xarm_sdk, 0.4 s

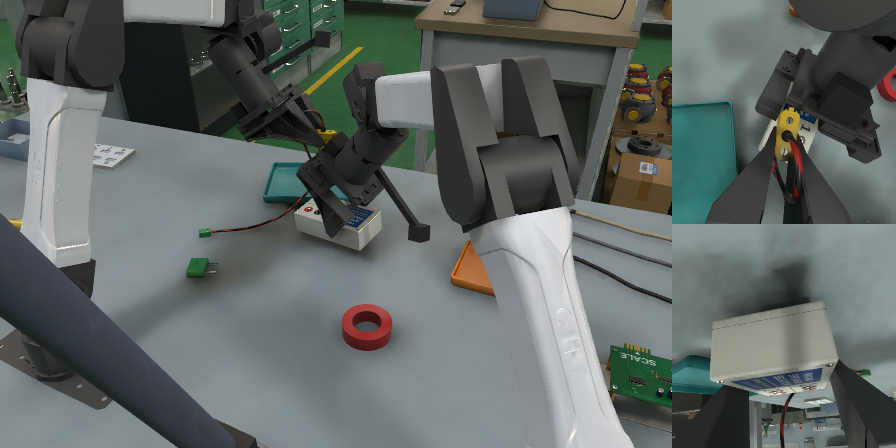R 434 99 36, 11 58 -81, -99 13 -4, 65. L 463 153 152, 4 -60 -80, -99 -12 4, 13. Camera -196 -221 520, 73 39 -57, 46 -89 -2
right.set_servo_cartesian([434.5, 99.2, 35.6, -177.2, 35.8, -95.9])
right.set_gripper_position(733)
left.set_servo_cartesian([463.1, 152.7, 152.1, 176.9, -37.1, -80.9])
left.set_gripper_position(148)

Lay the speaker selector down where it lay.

right.set_servo_cartesian([443.1, 106.3, 24.0, -175.4, 38.8, -97.2])
right.set_gripper_position(618)
left.set_servo_cartesian([516.9, 175.4, 99.4, 175.1, -37.7, -76.4])
left.set_gripper_position(34)
